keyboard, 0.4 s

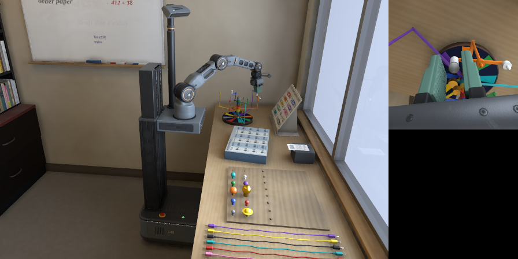R 487 676 2278, 18 98 7, 35 0 -94, 23. Base. Camera 896, 0 40 92, 100 -1 0

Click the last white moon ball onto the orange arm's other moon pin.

> a8 r17 s34 z9
